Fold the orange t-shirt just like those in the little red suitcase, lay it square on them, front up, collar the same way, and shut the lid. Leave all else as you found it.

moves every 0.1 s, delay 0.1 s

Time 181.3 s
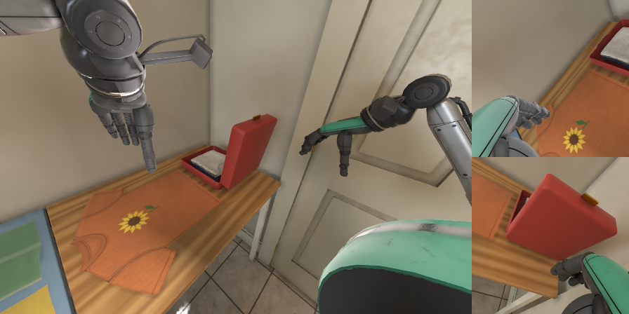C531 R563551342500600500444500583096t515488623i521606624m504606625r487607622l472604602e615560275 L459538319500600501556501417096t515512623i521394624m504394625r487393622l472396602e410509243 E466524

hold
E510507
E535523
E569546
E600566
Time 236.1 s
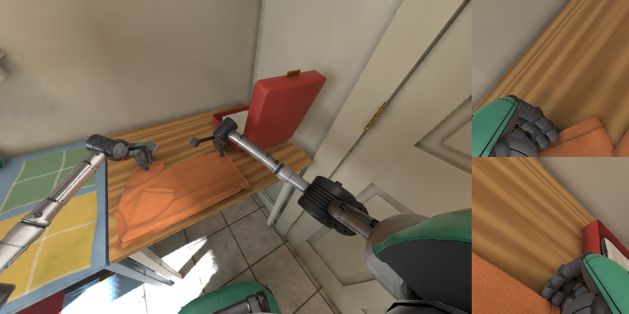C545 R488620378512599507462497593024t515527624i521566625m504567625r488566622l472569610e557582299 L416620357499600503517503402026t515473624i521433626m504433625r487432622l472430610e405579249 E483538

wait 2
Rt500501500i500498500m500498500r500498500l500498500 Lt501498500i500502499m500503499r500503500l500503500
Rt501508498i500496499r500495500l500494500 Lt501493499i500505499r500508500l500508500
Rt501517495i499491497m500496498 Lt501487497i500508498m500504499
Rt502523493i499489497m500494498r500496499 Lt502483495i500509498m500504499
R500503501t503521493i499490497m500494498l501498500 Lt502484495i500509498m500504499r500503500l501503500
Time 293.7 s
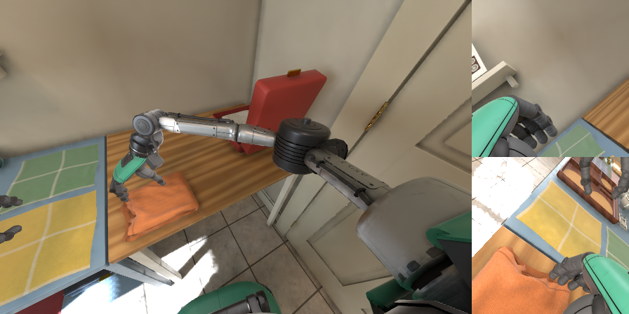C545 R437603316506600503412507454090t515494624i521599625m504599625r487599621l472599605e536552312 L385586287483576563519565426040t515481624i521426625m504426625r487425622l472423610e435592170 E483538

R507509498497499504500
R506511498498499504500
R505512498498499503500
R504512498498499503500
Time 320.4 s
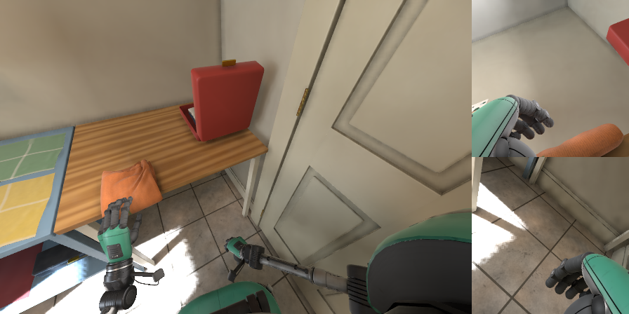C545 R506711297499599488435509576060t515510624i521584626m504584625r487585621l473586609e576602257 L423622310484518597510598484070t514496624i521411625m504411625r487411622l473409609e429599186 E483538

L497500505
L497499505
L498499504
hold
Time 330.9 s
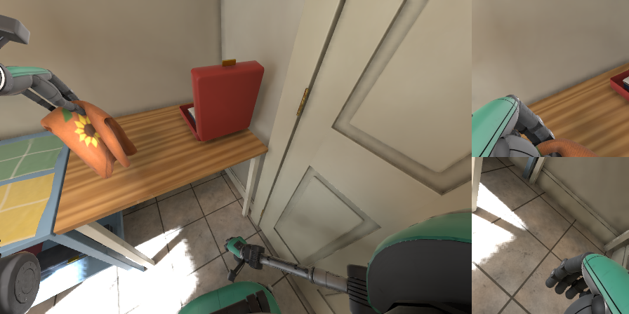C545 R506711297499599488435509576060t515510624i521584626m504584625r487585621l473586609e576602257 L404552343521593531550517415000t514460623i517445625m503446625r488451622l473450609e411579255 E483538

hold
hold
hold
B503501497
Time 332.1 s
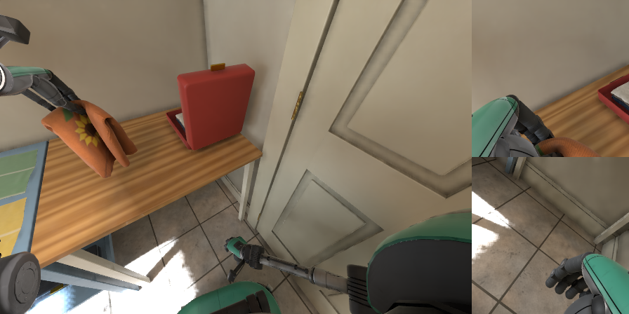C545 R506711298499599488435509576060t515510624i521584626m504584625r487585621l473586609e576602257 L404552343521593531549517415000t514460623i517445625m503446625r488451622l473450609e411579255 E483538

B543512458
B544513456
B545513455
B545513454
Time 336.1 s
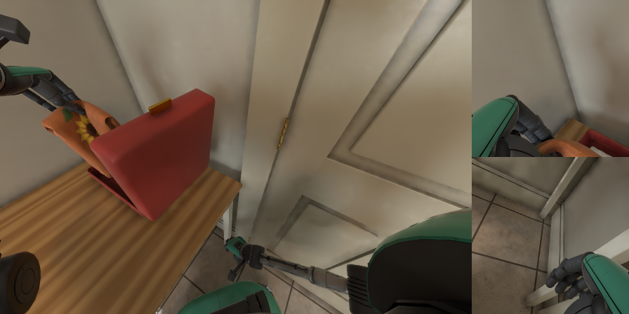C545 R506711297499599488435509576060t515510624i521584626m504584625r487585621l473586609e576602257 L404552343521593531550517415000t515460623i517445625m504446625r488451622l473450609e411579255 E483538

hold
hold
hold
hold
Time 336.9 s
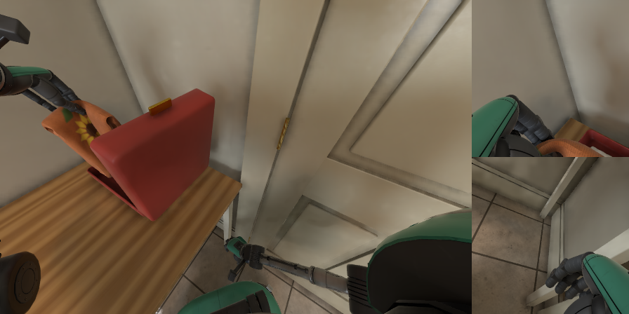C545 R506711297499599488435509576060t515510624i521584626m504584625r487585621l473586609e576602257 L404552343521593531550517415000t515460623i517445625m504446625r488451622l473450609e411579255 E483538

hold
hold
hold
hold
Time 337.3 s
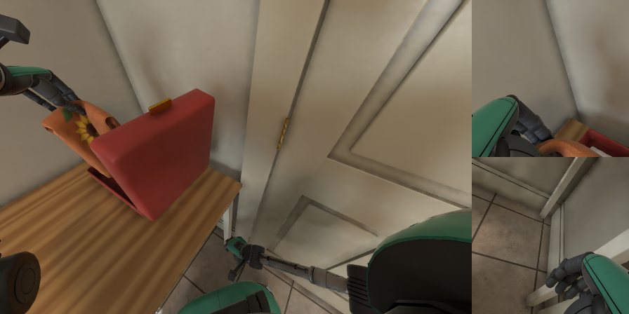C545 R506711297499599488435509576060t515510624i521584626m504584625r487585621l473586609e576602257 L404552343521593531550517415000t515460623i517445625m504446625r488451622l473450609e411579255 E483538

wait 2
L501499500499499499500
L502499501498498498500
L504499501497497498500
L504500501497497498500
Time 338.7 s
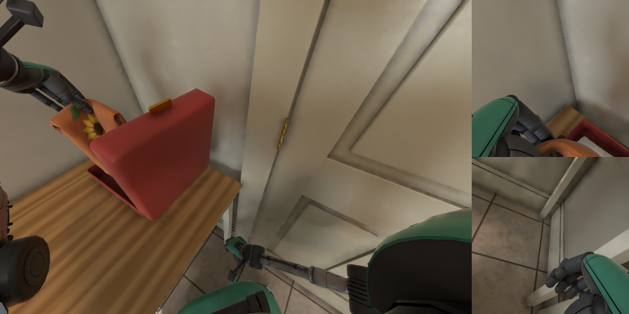C545 R506711297499599488435509576060t515510624i521584626m504584625r487585621l473586609e576602257 L408552344528593524560502420000t515460623i517445625m504446625r488451622l473450609e414575261 E483538

L505500501496495496500
L505499502496495496500
L505499502496495496500
L505499502495495496500e498492505
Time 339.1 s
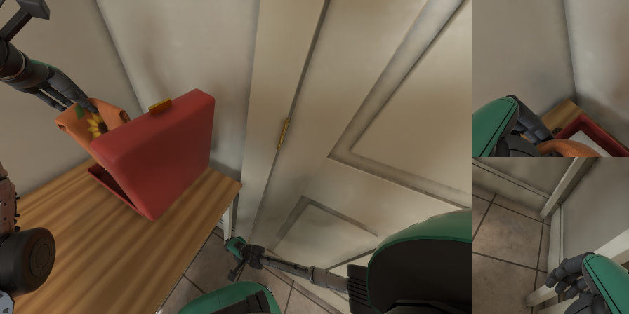C545 R506711297499599488435509576060t515510624i521584626m504584625r487585621l473586609e576602257 L411552345532592521566494425000t515460623i517445625m504446625r488451622l473450609e416573263 E483538

L505499502495495496500e495491504
L505499502496495496500e496492504
L505499502496495496500e501493505
L505499502496495496500e503493506
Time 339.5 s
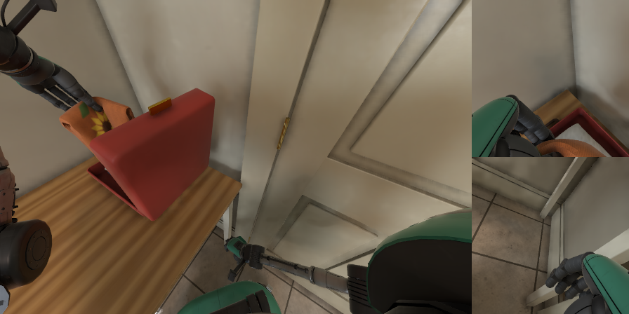C545 R506711297499599488435509576060t515510624i521584626m504584625r487585621l473586609e576602257 L413552345536592517570486430000t515460623i517445625m504446625r488451622l473450609e415570265 E483538

L505499502496496496500e502493505
L505500502496496496500e498492503
L505499502496496495500e491489501
L505499502496495495500e486488499
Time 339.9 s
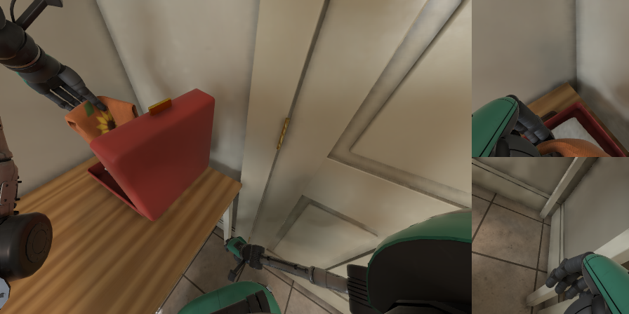C545 R506711297499599488435509576060t515510624i521584626m504584625r487585621l473586609e576602257 L415552346540590515573478436000t515460623i517445625m503446625r488451622l473450609e415567267 E483538

L504499501496495496500e486487498
L504500501496496496500e488488499
L504499501496496496500e491489499
L504500501496496496500e493490500
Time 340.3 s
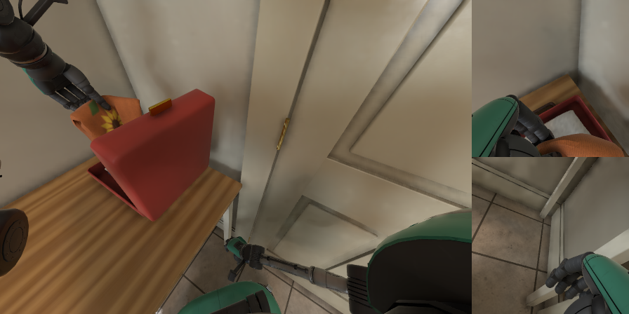C545 R506711297499599488435509576060t515510624i521584626m504584625r487585621l473586609e576602257 L417552347545589512576470443000t515460623i517445625m504446625r488451622l473450609e410562267 E483538

L504498502497497497500e494490500
L504499501497497497500e494491500
L504499501497497497500e495492500
L503499501497497497500e496492500
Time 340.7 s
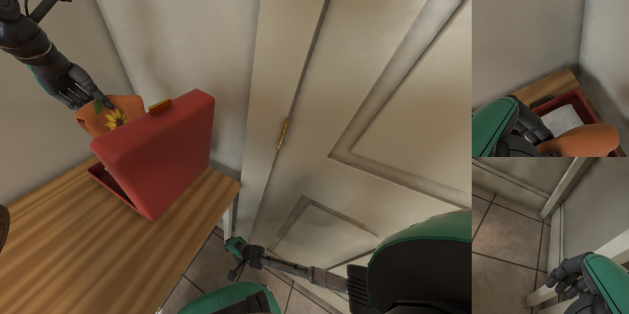C545 R506711297499599488435509576060t515510624i521584626m504584625r487585621l473586609e576602257 L419551348548587510577463448000t515460623i517445625m504446625r488451622l473450609e407558267 E483538

L503500501497497497500
L502499501498497498500e498495501
hold
hold
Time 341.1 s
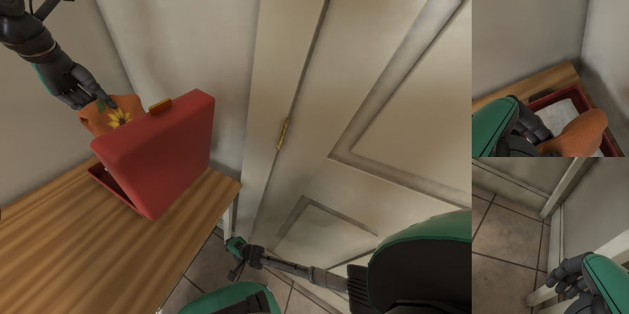C545 R506711297499599488435509576060t515510624i521584626m504584625r487585621l473586609e576602257 L420551348551585509578458453000t515460623i517445625m504446625r488451622l473450609e406555267 E483538

L501499500500500499500
hold
hold
L500500499
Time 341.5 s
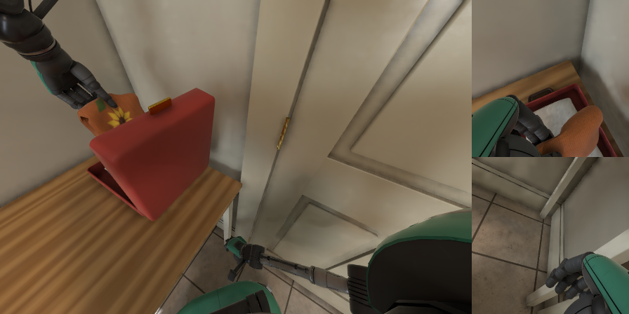C545 R506711297499599488435509576060t515510624i521584626m504584625r487585621l473586609e576602257 L421551348552585509578458454000t515460623i517445625m504446625r488451622l473450609e406555267 E483538

hold
hold
hold
hold
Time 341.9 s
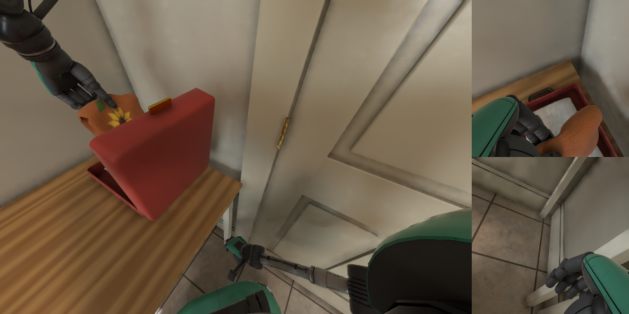C545 R506711297499599488435509576060t515510624i521584626m504584625r487585621l473586609e576602257 L421551348552585509578458454000t515460623i517445625m504446625r488451622l473450609e406555267 E483538

hold
hold
hold
hold
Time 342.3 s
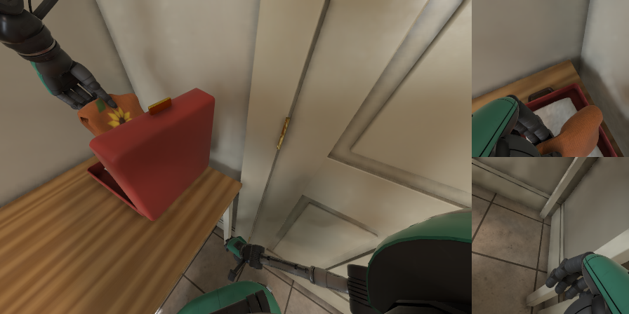C545 R506711297499599488435509576060t515510624i521584626m504584625r487585621l473586609e576602257 L421551348552585509578458454000t515460623i517445625m504446625r488451622l473450609e406555267 E483538

hold
hold
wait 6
L503500499
L506500497e497499498
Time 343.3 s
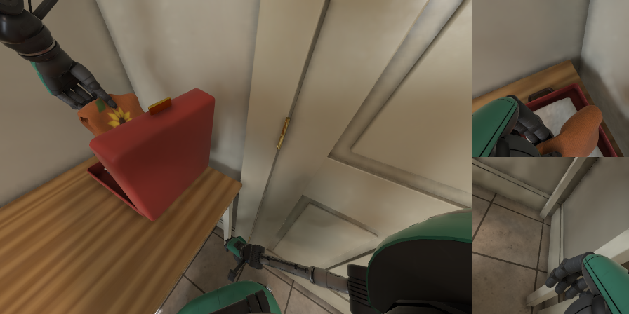C545 R506711297499599488435509576060t515510624i521584626m504584625r487585621l473586609e576602257 L421551348552585509578458454000t515460623i517445625m504446625r488451622l473450609e406555267 E483538

L507500496500501501500e496499497
L507500496e497500497
L508501496500501500500e498501497
L508501495500501500500e498502497
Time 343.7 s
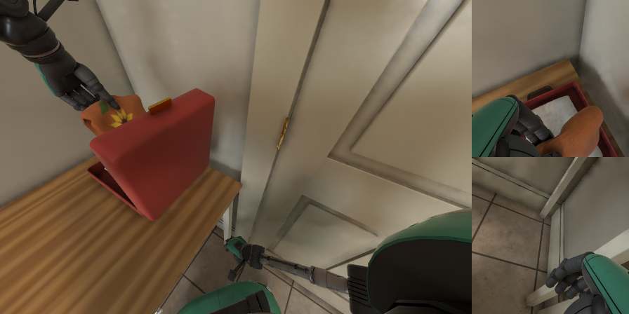C545 R506711297499599488435509576060t515510624i521584626m504584625r487585621l473586609e576602257 L423551347551586509578459453000t515460623i517445625m504446625r488451622l473450609e405555266 E483538

L508502495500502500500e498502497
L509502495e498503498
L509502495500501500500e499503498
L509503495501501501500e499504498
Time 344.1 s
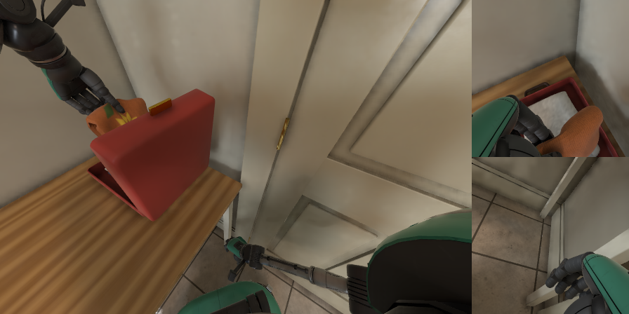C545 R506711297499599488435509576060t515510624i521584626m504584625r487585621l473586609e576602257 L427553345551586508577459451000t515460623i517445625m504446625r488451622l473450609e404556265 E483538

L508502495501502501500e498502496
L508504495e496501496
L509504495500501500500e495500496
L509505495500501500500e495501496
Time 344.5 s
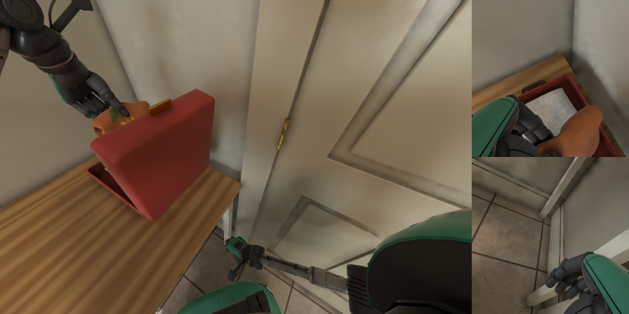C545 R506711297499599488435509576060t515510624i521584626m504584625r487585621l473586609e576602257 L430554343550586508577460450000t515460623i517445625m504446625r488451622l473450609e403557264 E483538

L509505495500501500500e496500496
L509506494500502500500e496501495
L510508493e495502494
L509509494500501501500e495502494
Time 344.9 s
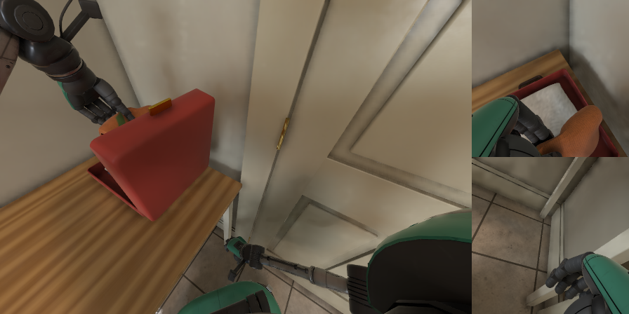C545 R506711297499599488435509576060t515510624i521584626m504584625r487585621l473586609e576602257 L434557341550586508576461448000t515460623i517445625m504446625r488451622l473450609e401557262 E483538

L508510495500501501500e495502494
L507510496500502500500e495501494
L504511497e494501494
L501510499e494499494
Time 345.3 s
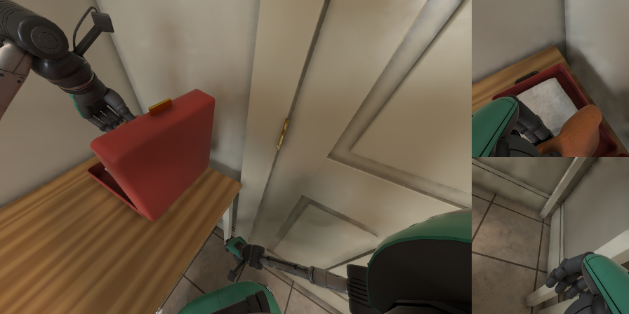C545 R506711297499599488435509576060t515510624i521584626m504584625r487585621l473586609e576602257 L438561339549587507575462447000t515460623i517445625m504446625r488451622l473450609e399558260 E483538

L498510501e494499495
L495508503500500499500e494497495
L493510504e494497495
L491508505499500499500e495497495
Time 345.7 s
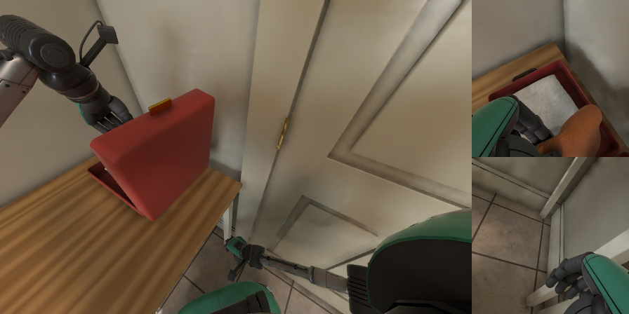C545 R506711297499599488435509576060t515510624i521584626m504584625r487585621l473586609e576602257 L437565339550587506575461446000t515460623i517445625m504446625r488451622l473450609e397557257 E483538

L490509505499500499500e496499496
L491508505
L492508505500500499500
L493508504499500499500
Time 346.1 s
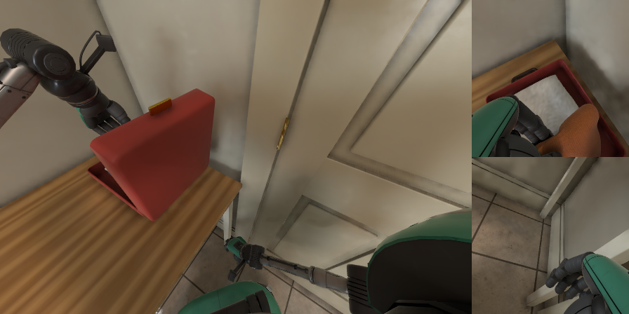C545 R506711297499599488435509576060t515510624i521584626m504584625r487585621l473586609e576602257 L433569341551586506574460447000t515460623i517445625m504446625r488451622l473450609e395557256 E483538

L493508504499499499500
L493507504
L493506504500499499500
L493506503
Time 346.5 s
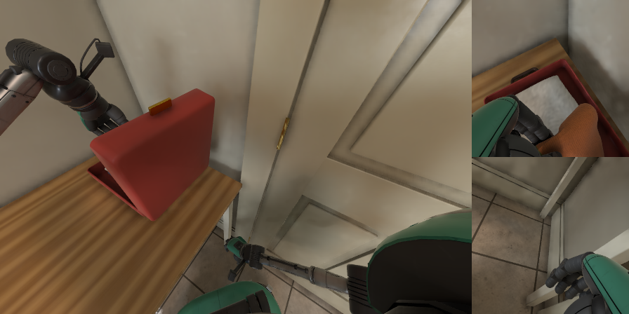C545 R506711297499599488435509576060t515510624i521584626m504584625r487585621l473586609e576602257 L430572343552585505574458448000t515460623i517445625m504446625r488451622l473450609e395558255 E483538

L494506503
L494505504500500499500
L495505504
L495505503499499499500
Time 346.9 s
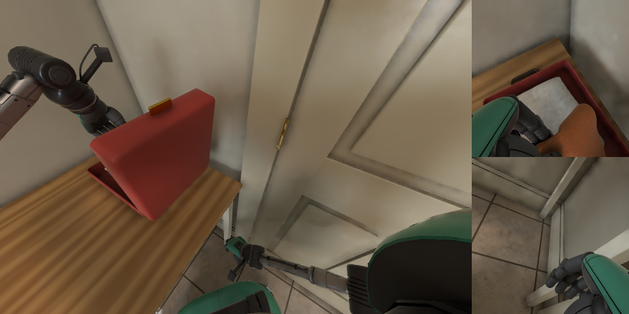C545 R506711297499599488435509576060t515510624i521584626m504584625r487585621l473586609e576602257 L428575345553585505574457448000t515460623i517445625m504446625r488451622l473450609e395558255 E483538

L495504502
L495503502
L497502502
hold
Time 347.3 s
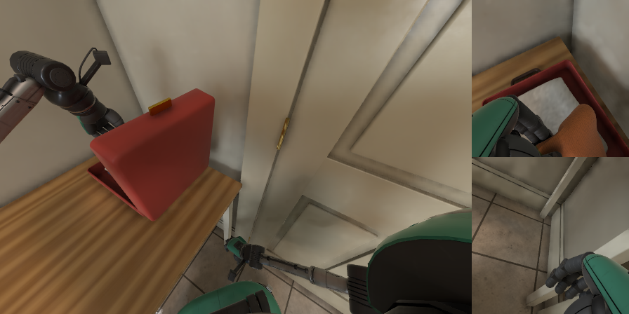C545 R506711297499599488435509576060t515510624i521584626m504584625r487585621l473586609e576602257 L426577346554584505574456449000t515460623i517445625m504446625r488451622l473450609e395559255 E483538

hold
hold
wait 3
L498501501
L497502502
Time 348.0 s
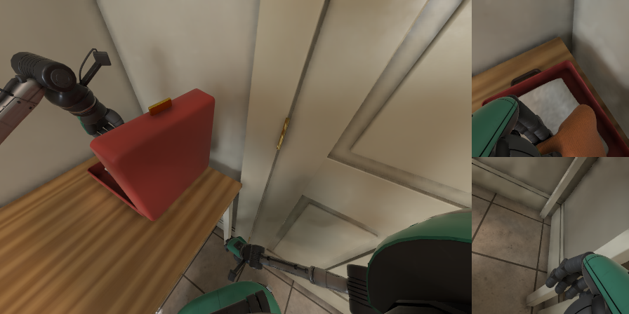C545 R506711297499599488435509576060t515510624i521584626m504584625r487585621l473586609e576602257 L425577346554584505574456449000t515460623i517445625m504446625r488451622l473450609e395559255 E483538

L496504502499500499500
L496504503
L495504503500499499500
L495504503500499500500
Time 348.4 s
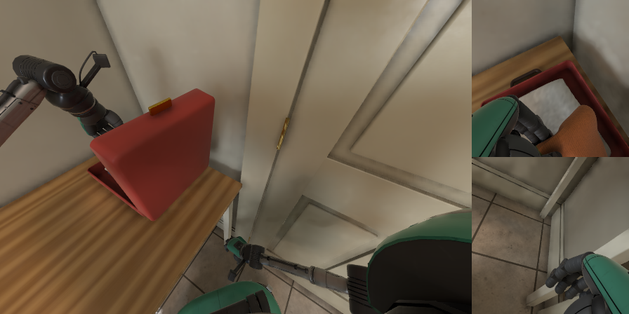C545 R506711297499599488435509576060t515510624i521584626m504584625r487585621l473586609e576602257 L424579347554584504573455449000t515460623i517445625m504446625r488451622l473450609e396559255 E483538

L495505503500499500500
L495505504
L495506504500499499500
L494506504
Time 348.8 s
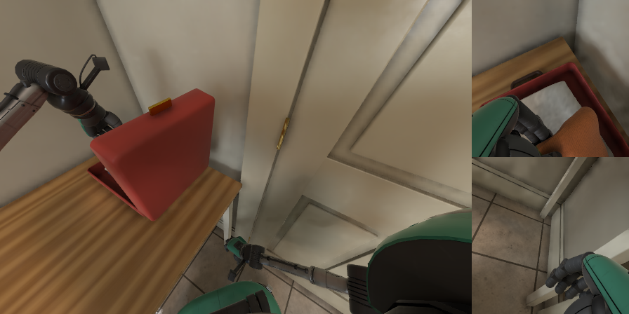C545 R506711297499599488435509576060t515510624i521584626m504584625r487585621l473586609e576602257 L421581349555584505574455450000t515460623i517445625m504446625r488451622l473450609e396559255 E483538

L494506504
L494506505499499500500
L494507505
L494507505500499499500
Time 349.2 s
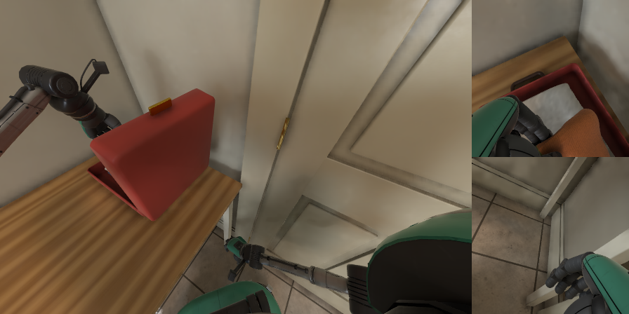C545 R506711297499599488435509576060t515510624i521584626m504584625r487585621l473586609e576602257 L419584351555583505574453452000t515460623i517445625m504446625r488451622l473450609e396559256 E483538

L494507504500499499500
L494507504
L494506504500499500500
L493507504
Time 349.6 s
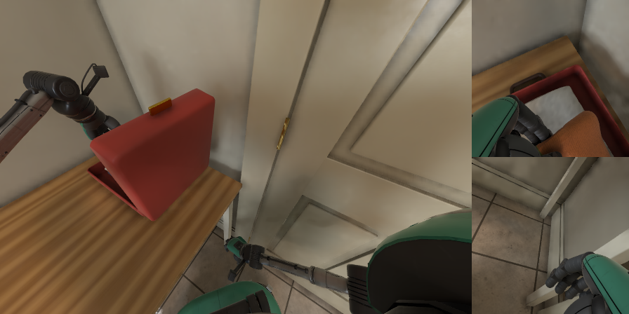C545 R506711297499599488435509576060t515510624i521584626m504584625r487585621l473586609e576602257 L417587353556583505574453452000t515460623i517445625m504446625r488451622l473450609e397560256 E483538

L494507504500499499500
L494507504499499499500
L495507504
L495506504500499500500
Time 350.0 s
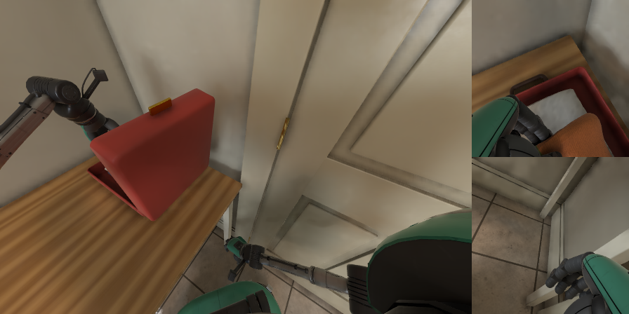C545 R506711297499599488435509576060t515510624i521584626m504584625r487585621l473586609e576602257 L414590354557582505574451454000t515460623i517445625m504446625r488451622l473450609e398560257 E483538

L495507503
L495506503500499499500
L495506503
L495505503
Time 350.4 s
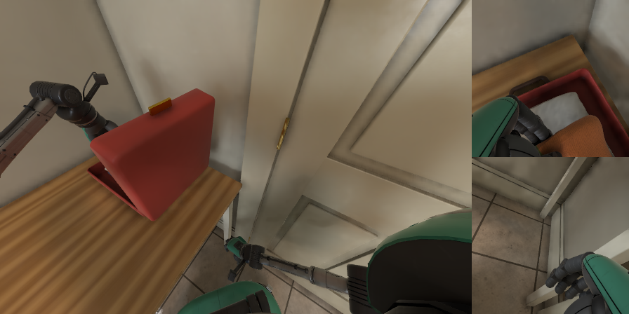C545 R506711297499599488435509576060t515510624i521584626m504584625r487585621l473586609e576602257 L412593356557582505574451455000t515460623i517445625m504446625r488451622l473450609e399560258 E483538

L496505502499499500500
L497505502
L497504502
L497504502
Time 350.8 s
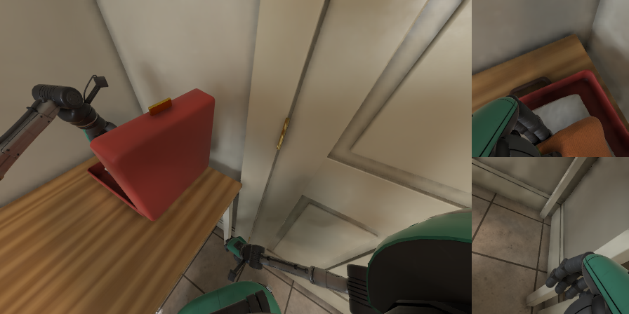C545 R506711297499599488435509576060t515510624i521584626m504584625r487585621l473586609e576602257 L410595357557582505575450456000t515460623i517445625m504446625r488451622l473450609e400560259 E483538

hold
hold
L500500500
L500500500500500499500
hold
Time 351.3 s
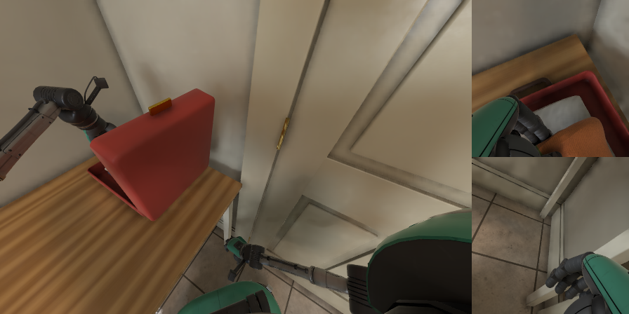C545 R506711297499599488435509576060t515510624i521584626m504584625r487585621l473586609e576602257 L409596357557582505575450456000t515460623i517445625m504446625r488451622l473450609e400560259 E483538

hold
hold
L499501501
L497502501
L496503502500499500500
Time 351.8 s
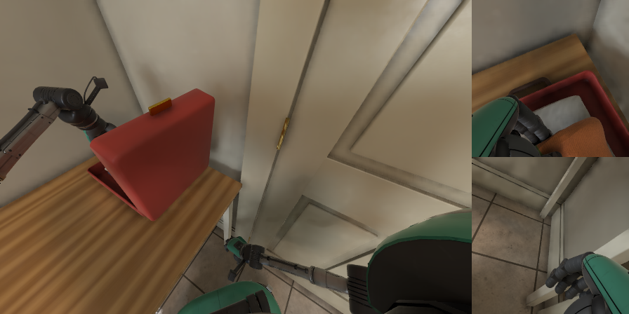C545 R506711297499599488435509576060t515510624i521584626m504584625r487585621l473586609e576602257 L409596358558581505574450456000t515460623i517445625m504446625r488451622l473450609e400560259 E483538

L496504502
L497504502
L496504502
L496504502
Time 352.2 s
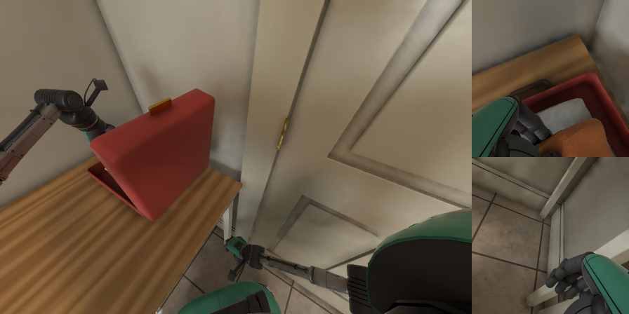C545 R506711297499599488435509576060t515510624i521584626m504584625r487585621l473586609e576602257 L408598358558581505574450456000t515460623i517445625m504446625r488451622l473450609e401560260 E483538

L496504503500499500500
L497504502
L497503502
L496504502
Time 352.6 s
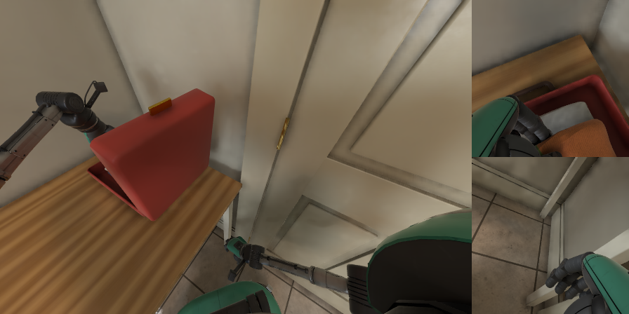C545 R506711297499599488435509576060t515510624i521584626m504584625r487585621l473586609e576602257 L406600359558581506575449457000t515460623i517444625m504446625r488451622l473450609e401560260 E483538

L496504503500499499500
L497503502
L496503502
L496503502
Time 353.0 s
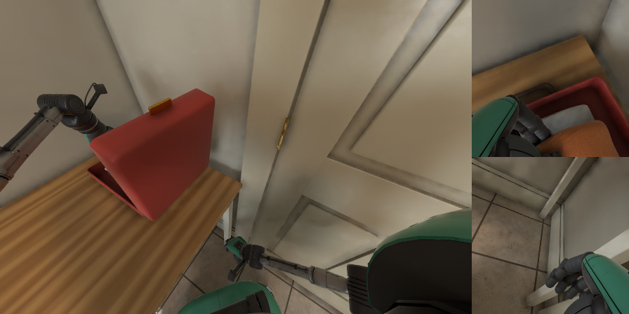C545 R506711297499599488435509576060t515510624i521584626m504584625r487585621l473586609e576602257 L405601360559581506575449458000t515460623i517444625m504446625r488451622l473450609e402560261 E483538

L496504502
L497504502500499500500
L497504502
L497504502
